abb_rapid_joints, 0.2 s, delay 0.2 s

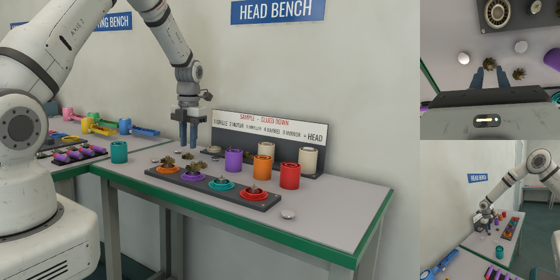R joints -10 38 95 0 47 10, 624 99 50, -1 0 -100, 0 -100 0, 29. Torso joints 418. Camera -137 -569 315, 77 59 -24, 61 -79 2
MoveAbsJ [-10.0,38.3,94.8,-0.1,47.3,9.8], vmax, fine, tool0;
g_MoveTo 29.2;
Set_torso [418.0];

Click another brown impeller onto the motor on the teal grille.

MoveAbsJ [-10.0,39.0,95.3,-0.1,46.0,9.8], vmax, fine, tool0;
